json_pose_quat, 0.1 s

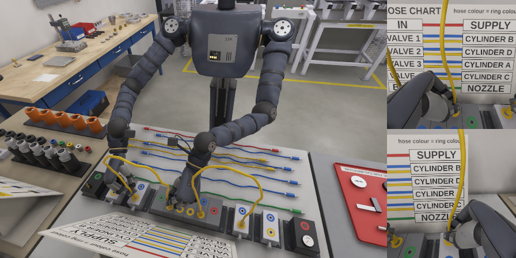R 705 -209 96, 23 55 -80, 94 -34 4, 0, tips 16 38 125, 16 53 126, 7 44 67, -10 40 60, -21 40 54. L 708 -69 95, 21 -56 -80, -95 -31 -3, 0, tips 16 -37 125, 18 -52 126, 6 -43 66, -9 -40 59, -21 -40 53. Base. Camera 940 94 674, -69 -20 -70, -24 97 -4
{"right": {"position": [0.705, -0.209, 0.096], "rotation": [0.164, -0.773, -0.551, -0.267], "gripper": 0.000, "thumb": [0.016, 0.038, 0.125], "index": [0.016, 0.053, 0.126], "middle": [0.007, 0.044, 0.067], "ring": [-0.010, 0.040, 0.060], "little": [-0.021, 0.040, 0.054]}, "left": {"position": [0.708, -0.069, 0.095], "rotation": [0.171, 0.767, -0.560, 0.263], "gripper": 0.000, "thumb": [0.016, -0.037, 0.125], "index": [0.018, -0.052, 0.126], "middle": [0.006, -0.043, 0.066], "ring": [-0.009, -0.040, 0.059], "little": [-0.021, -0.040, 0.053]}, "base": [0.000, 0.000, 0.000]}

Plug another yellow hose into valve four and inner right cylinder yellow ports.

{"right": {"position": [0.706, -0.209, 0.089], "rotation": [0.165, -0.775, -0.551, -0.262], "thumb": [0.018, 0.064, 0.114], "index": [0.021, 0.029, 0.115], "middle": [0.007, 0.044, 0.064], "ring": [-0.010, 0.041, 0.057], "little": [-0.021, 0.041, 0.052]}, "left": {"position": [0.709, -0.069, 0.088], "rotation": [0.169, 0.768, -0.561, 0.259], "thumb": [0.017, -0.060, 0.115], "index": [0.020, -0.029, 0.115], "middle": [0.006, -0.043, 0.064], "ring": [-0.010, -0.041, 0.057], "little": [-0.021, -0.040, 0.052]}}
